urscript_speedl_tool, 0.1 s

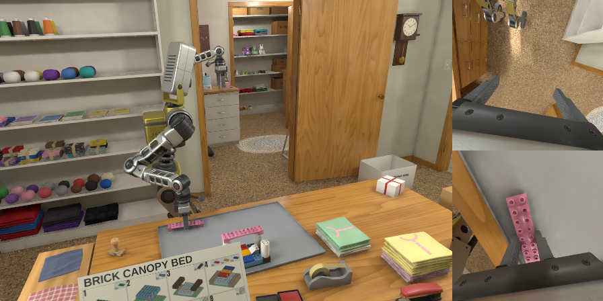R -217 772 1134, 1 100 0, 18 0 -98, 31. L -46 268 1953, 0 100 0, -27 0 96, 110. Base. Camera 795, -2 35 94, 100 4 0

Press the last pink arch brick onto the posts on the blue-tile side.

speedl(in_tool([0.001, 0.000, -0.081, 0.00, 0.00, 0.00]), a=5) # right
rq_move(205) # right
speedl(in_tool([0.000, 0.000, 0.000, 0.00, 0.00, 0.00]), a=5) # left
rq_move(0) # left
set_base([0.000, 0.000, 0.00])
